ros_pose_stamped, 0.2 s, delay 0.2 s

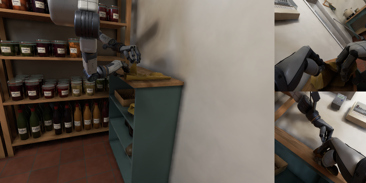R 251 -34 831, 78 33 -53, 50 19 85, 17, tips 15 29 125, 21 60 126, 4 61 125, -13 60 122, -28 63 109. L 321 -42 898, 33 -54 -78, -35 70 -63, 0, tips 15 -32 124, 21 -45 124, 4 -45 125, -12 -47 122, -27 -49 109. Camera -22 -865 982, 39 88 -29, 92 -39 6
right_pose: {position: {x: 0.2512, y: -0.0338, z: 0.8308}, orientation: {x: 0.491, y: 0.724, z: 0.406, w: 0.264}}
right_gripper: {position: 0.0169}
right_thumb: {thumb_x: 0.0154, thumb_y: 0.0287, thumb_z: 0.1246}
right_index: {index_x: 0.0209, index_y: 0.0603, index_z: 0.1257}
right_middle: {middle_x: 0.0037, middle_y: 0.0609, middle_z: 0.1255}
right_ring: {ring_x: -0.0125, ring_y: 0.0598, ring_z: 0.1221}
right_little: {little_x: -0.0276, little_y: 0.0626, little_z: 0.1092}
left_pose: {position: {x: 0.3208, y: -0.0417, z: 0.8983}, orientation: {x: -0.226, y: 0.915, z: -0.319, w: 0.100}}
left_gripper: {position: 0.0000}
left_thumb: {thumb_x: 0.0150, thumb_y: -0.0317, thumb_z: 0.1236}
left_index: {index_x: 0.0211, index_y: -0.0446, index_z: 0.1236}
left_middle: {middle_x: 0.0040, middle_y: -0.0454, middle_z: 0.1245}
left_ring: {ring_x: -0.0125, ring_y: -0.0468, ring_z: 0.1217}
left_little: {little_x: -0.0272, little_y: -0.0490, little_z: 0.1094}

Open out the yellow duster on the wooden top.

right_pose: {position: {x: 0.2520, y: -0.0355, z: 0.8278}, orientation: {x: 0.491, y: 0.724, z: 0.406, w: 0.265}}
right_gripper: {position: 0.0009}
right_thumb: {thumb_x: 0.0154, thumb_y: 0.0376, thumb_z: 0.1246}
right_index: {index_x: 0.0209, index_y: 0.0508, index_z: 0.1258}
right_middle: {middle_x: 0.0037, middle_y: 0.0519, middle_z: 0.1255}
right_ring: {ring_x: -0.0126, ring_y: 0.0502, ring_z: 0.1212}
right_little: {little_x: -0.0277, little_y: 0.0545, little_z: 0.1092}
left_gripper: {position: 0.0004}
left_thumb: {thumb_x: 0.0153, thumb_y: -0.0355, thumb_z: 0.1226}
left_index: {index_x: 0.0210, index_y: -0.0442, index_z: 0.1233}
left_middle: {middle_x: 0.0040, middle_y: -0.0448, middle_z: 0.1243}
left_little: {little_x: -0.0273, little_y: -0.0487, little_z: 0.1094}
